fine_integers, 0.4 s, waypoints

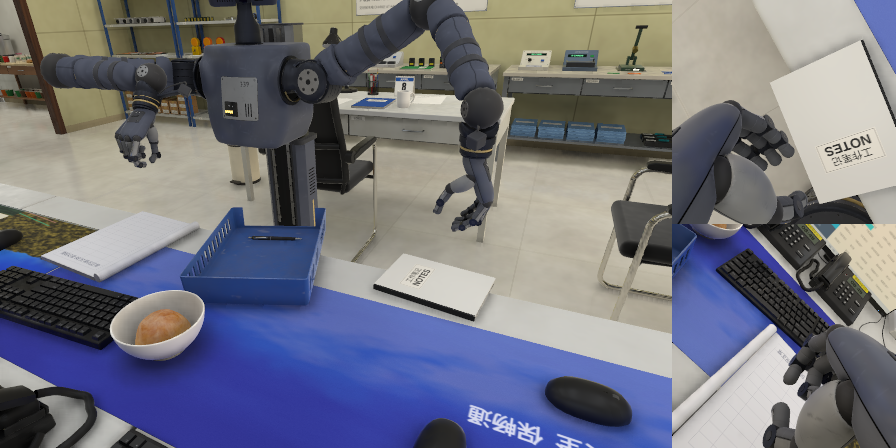R 395 -87 193, 0 0 -100, 98 21 0, 9, tips 17 30 106, 18 64 107, 6 43 74, -10 40 66, -21 39 59. L 284 632 135, 7 -62 -78, 11 -77 63, 33, tips 15 -22 124, 21 -71 126, 4 -71 125, -12 -72 122, -27 -74 109. Camera 1090 787 510, -80 -41 -44, -44 90 -3
39533,-8675,19288,-19727,-24409,-39,885,1740,2959,10603,1785,6392,10742,626,4294,7419,-993,3986,6598,-2112,3943,5925,28442,63224,13532,24607,1606,377,3334,1471,-2248,12415,2113,-7086,12557,407,-7077,12492,-1240,-7204,12179,-2750,-7414,10921

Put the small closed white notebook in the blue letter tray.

39510,-8662,19297,-19738,-24407,-45,869,1733,2942,10605,1783,6378,10732,624,4305,7441,-998,3986,6575,-2162,3950,5865,26469,63669,12472,21604,6692,3178,3384,1458,-2210,12420,2111,-7108,12560,406,-7093,12498,-1243,-7199,12182,-2742,-7400,10920
